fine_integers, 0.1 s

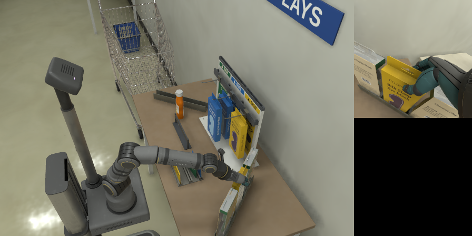R 577 -184 247, 33 31 -89, 69 -72 0, 28, tips 12 17 104, 20 58 106, 5 59 105. Base. Camera 121 -859 1344, 19 71 -68, 96 -29 -3
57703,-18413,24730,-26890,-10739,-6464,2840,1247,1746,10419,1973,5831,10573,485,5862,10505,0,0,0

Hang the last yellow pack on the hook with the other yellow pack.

57680,-18393,26407,-26891,-10742,-6467,1358,1350,2972,10154,1895,5136,10353,463,5280,10318,-10,-12,0
